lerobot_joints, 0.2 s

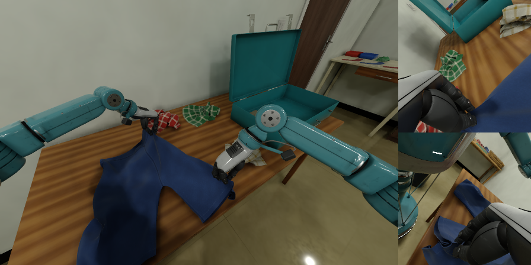R joints 82 26 -68 96 102 -82 -54, 449 -34 114, 0 0 -100, -49 87 0, 0, tips 15 37 124, 21 51 125, 4 52 125. L joints 86 52 -71 82 83 -57 -7, 639 285 111, 0 0 -100, -83 55 0, 0, tips 14 -36 124, 21 -50 125, 4 -47 124. Torso joints 207. Base. Head 9 40. Camera 196 13 509, 76 11 -64, 15 -99 0
{"right_j1.pos": 81.6, "right_j2.pos": 26.2, "right_j3.pos": -67.8, "right_j4.pos": 95.6, "right_j5.pos": 101.9, "right_j6.pos": -81.8, "right_j7.pos": -54.2, "right_grip.pos": 0, "right_thumb_x.pos": 14.7, "right_thumb_y.pos": 36.8, "right_thumb_z.pos": 124.4, "right_index_x.pos": 21.3, "right_index_y.pos": 50.7, "right_index_z.pos": 125.3, "right_middle_x.pos": 4.0, "right_middle_y.pos": 52.5, "right_middle_z.pos": 125.0, "left_j1.pos": 85.5, "left_j2.pos": 51.7, "left_j3.pos": -70.7, "left_j4.pos": 81.6, "left_j5.pos": 83.0, "left_j6.pos": -56.9, "left_j7.pos": -7.1, "left_grip.pos": 0, "left_thumb_x.pos": 14.4, "left_thumb_y.pos": -35.7, "left_thumb_z.pos": 124.4, "left_index_x.pos": 21.4, "left_index_y.pos": -49.6, "left_index_z.pos": 125.4, "left_middle_x.pos": 3.6, "left_middle_y.pos": -47.3, "left_middle_z.pos": 124.4, "t1.pos": 207.0, "forward.pos": 0.0, "left.pos": 0.0, "turn_left.pos": 0.0, "pan.pos": 8.6, "tilt.pos": 40.1}

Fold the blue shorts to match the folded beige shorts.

{"right_j1.pos": 83.7, "right_j2.pos": 26.2, "right_j3.pos": -67.9, "right_j4.pos": 95.6, "right_j5.pos": 103.7, "right_j6.pos": -82.4, "right_j7.pos": -53.3, "right_grip.pos": 0, "right_thumb_x.pos": 18.6, "right_thumb_y.pos": 67.7, "right_thumb_z.pos": 109.9, "right_index_x.pos": 18.6, "right_index_y.pos": 32.0, "right_index_z.pos": 115.5, "right_middle_x.pos": 4.8, "right_middle_y.pos": 42.2, "right_middle_z.pos": 119.8, "left_j1.pos": 86.9, "left_j2.pos": 51.7, "left_j3.pos": -70.2, "left_j4.pos": 81.7, "left_j5.pos": 83.6, "left_j6.pos": -58.8, "left_j7.pos": -6.9, "left_grip.pos": 0, "left_thumb_x.pos": 18.4, "left_thumb_y.pos": -66.7, "left_thumb_z.pos": 110.7, "left_index_x.pos": 18.5, "left_index_y.pos": -28.2, "left_index_z.pos": 114.3, "left_middle_x.pos": 4.7, "left_middle_y.pos": -39.7, "left_middle_z.pos": 120.0, "t1.pos": 207.7, "forward.pos": 0.0, "left.pos": 0.0, "turn_left.pos": 0.0, "pan.pos": 8.6, "tilt.pos": 40.2}
